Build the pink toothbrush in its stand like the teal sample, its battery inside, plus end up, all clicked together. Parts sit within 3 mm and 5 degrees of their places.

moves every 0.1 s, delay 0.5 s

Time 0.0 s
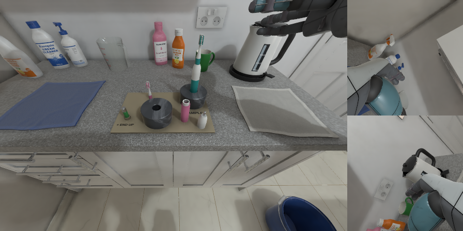C547 R558511346427517566568532566119t521486652i530630654m506630655e654574263 L412485329554509583582472450119t521513652i530370654m506370654e330548229

hold
B495500500
B483499500
B467498500
B453496500
B443496500
B440496500
B443496501
B453496501
B466497500
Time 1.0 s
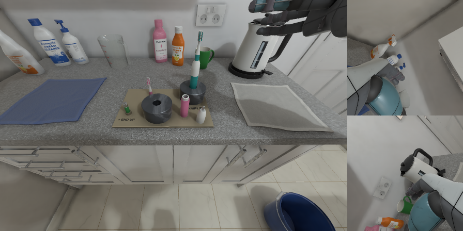C547 R558511346427517566567533566119t521486652i530630654m506630655e654574262 L412485329555509583582472450119t521513652i530370654m506370654e330548228

B483499500
hold
hold
hold
hold
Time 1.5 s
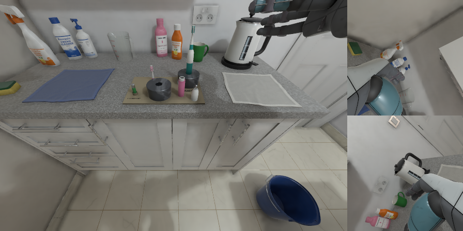C546 R558511346427516566568532566119t521486652i530630654m506630655e654574266 L412485329554509583582472450119t521514652i530370654m506370654e330548232

hold
hold
hold
hold
hold
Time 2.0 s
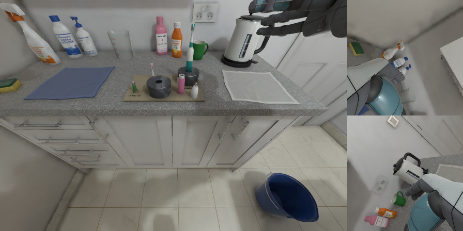C547 R558511346427517566568532566119t521486652i530630654m506630655e654574263 L412485329554509583582472450119t521514652i530370654m506370654e330548228

hold
hold
Li498500500m500512500
Li495500500m500542491
Li493500499m501567464
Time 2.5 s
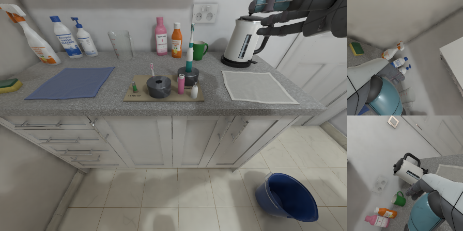C547 R558511346427517566568532566119t521486652i530630654m506630655e654574263 L412485329554509583582472450119t521514652i530370654m506370654e330548229

Li494500499m502560445
Lm501532454
Lm500509474
Lm501503491
Lm501501494
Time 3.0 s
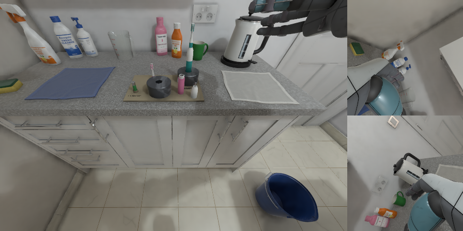C547 R558511346427517566568532566119t521486652i530630654m506630655e654574263 L412485329554509583582472450108t521514652i527371653m506399651e330548229

Lm501500497
hold
Lt500498500i499509502
L504503501499502501500t500495501i499512502
L508506503498503502500t500492501i500514501
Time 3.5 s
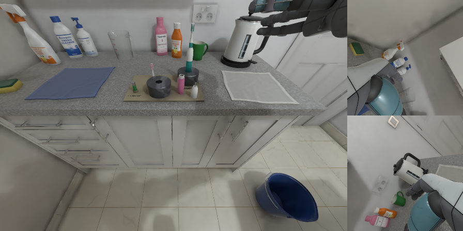C547 R558511346427517566568532566119t521486652i530630654m506630655e654574263 L412485329554509583582472450085t521514652i522371653m508446596e330548229

L515510505497506504500t500491501i500512500
L522513507496508505500t500490500i500511500
L531518510495511507500t500489500i500510500
L537522512495512508500t500489500i500511500
L541524513495513509500t500489500i500511500
L543523513495513509500t500489500i500511500
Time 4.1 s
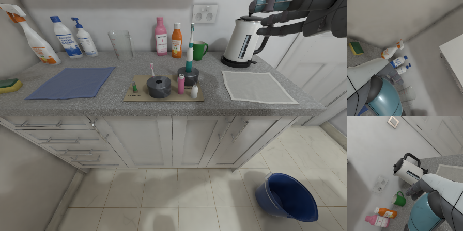C547 R558511346427517566568532566119t521486652i530630654m506630655e654574263 L413486329556511582581472448074t522509653i521383655m509446593e330547229

L544523514495512509500t500488500i501511500
L546525514496513509500t499489500i500505500
L548527515496513509500t500489500i501504500
L548527516496513509500t500490500i500503500
L548527516497513510500t501494499i501509499m500500499
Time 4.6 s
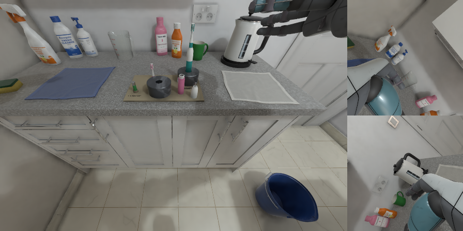C547 R558511346427517566568532566119t521486652i530630654m506630655e654574263 L430497334568525569574477436049t522493653i521400654m509446593e329529222

L548528515498513510500t500502500i500499500m500500499
L548529514498513510500t500501500i500500501m500501500
L547529515498514510500t500499500i500501500m500500501
L547530515499514510500t502478496i503521495m500500498
L546531515500514511500t500498500i499500500m500499500
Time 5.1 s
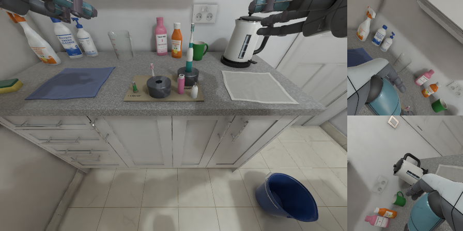C547 R558511346427517566568532566119t521486652i530630654m506630655e654574264 L453510340575541552562483423028t521476653i522410654m509446593e339486221

L545532513500515511500t499501501i499495501e530491554
L542533512501515511500t499509502m500500501e520510557
L535532511501514510500e511522553
L527528509501513510500e510520543
L519522506502511508500i500499500e510510528
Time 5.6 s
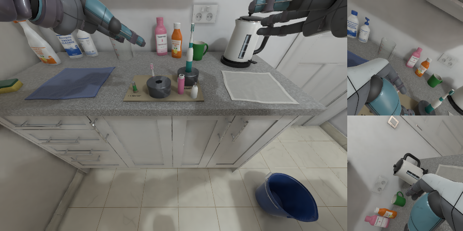C547 R558511346427517566568532566119t521486652i530630654m506630655e654574264 L477525347576556532545490411018t522470652i523418654m509446593e357464242

L513518503502509506500
L508514501501505503500
L504510501501502502500
L501506501
hold
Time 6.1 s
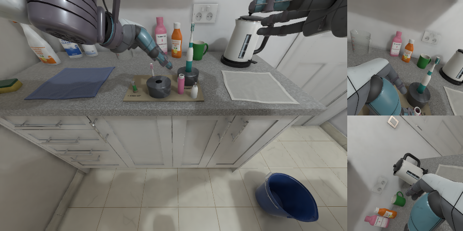C547 R558511346427517566568532566119t521486652i530630654m506630655e654574263 L496542351570570514523497403022t521472653i522413655m509445593e368465268

L500500500
hold
hold
L502503501e499505505
L505507501e497511510
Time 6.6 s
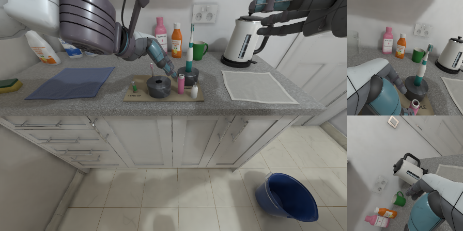C547 R558511346427517566568532566119t521486652i530630654m506630655e654574263 L500549352566575510515500401023t521472653i522412655m509445593e372467274

L509512502e499519518
L512516503e502520521
L513517504
L512516503e505517520
L510512502e501519517
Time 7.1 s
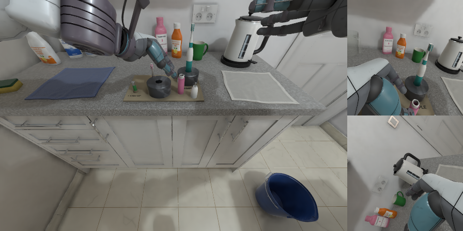C547 R558511346427517566568532566119t521486652i530630654m506630655e654574263 L500549352566575510515500401023t521472653i522412655m509445593e371467275

L507511501e499518514
L505508501e500513510
L504505500
hold
hold
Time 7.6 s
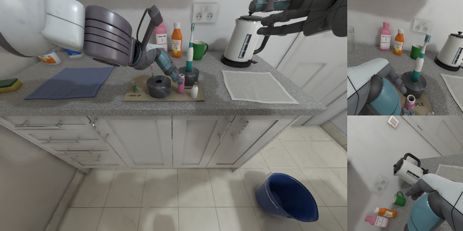C547 R558511346427517566568532566119t521486652i530630654m506630655e654574263 L506556353566575510515500401023t521472653i522412655m509445593e373475284

hold
hold
Lt500499500i500501500
Lt500495500i500504500
hold
